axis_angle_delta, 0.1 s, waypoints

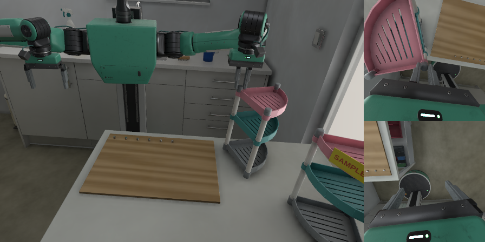R 434 -250 235, 0 0 -100, 0 -100 0, 110. L 562 462 302, 1 -1 -100, -13 -99 1, 19. Base. Camera 1355 165 631, -85 10 -52, 9 99 5

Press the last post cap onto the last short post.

right position: 0.0 -0.1 0.0; rotation: 0.64 -0.77 -0.05 0.1
left position: -0.6 -0.8 -0.4; rotation: 0.96 -0.24 0.16 0.6; gripper: 0.0
base: 0.0 0.0 0.0
